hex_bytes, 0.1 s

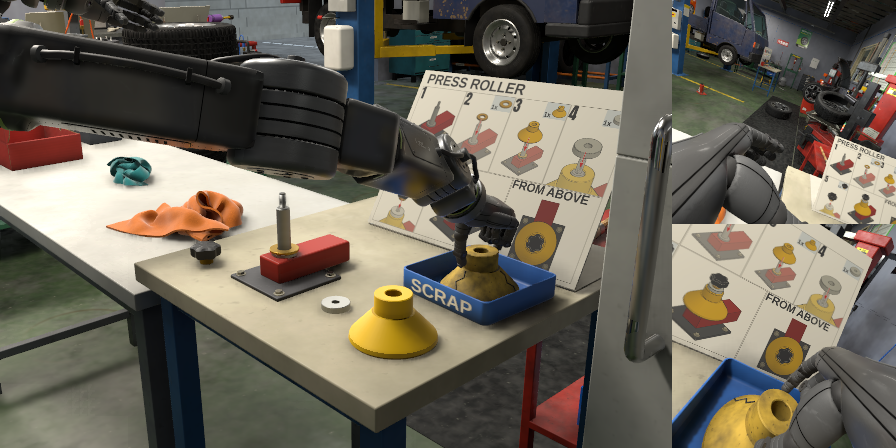R 198 363 937, 4 95 31, 86 -19 47, 34, tips 12 7 105, 12 69 105, 5 37 53, -9 36 47, -18 35 43. L -312 54 1190, 83 47 -28, -33 3 -94, 81, tips 13 10 103, 18 -89 104, 3 -89 105, -11 -90 102, -24 -88 86. Base. Camera 427, 0 32 95, 100 1 0

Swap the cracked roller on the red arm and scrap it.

81F8037708008008006F380080080080D80380080080D80380080981D800800800800800800800800800000800800800800800800800800800800800800800800800800800800
